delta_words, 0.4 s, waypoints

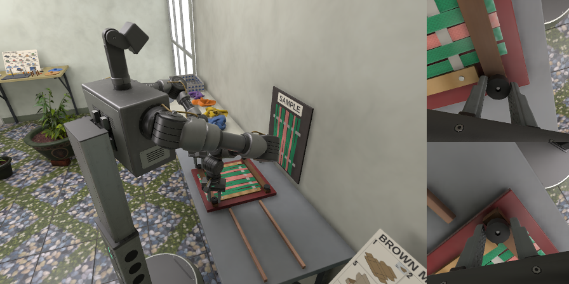R -18 857 895, 0 100 0, -99 0 15, 36. L -105 857 1177, 0 100 0, -98 0 22, 31. Base. Camera 908, -1 51 86, 100 3 0

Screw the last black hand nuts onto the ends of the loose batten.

R right 0 cw 1 open 7 L left 1 up 1 near 1 cw 2 open 13 B500500500
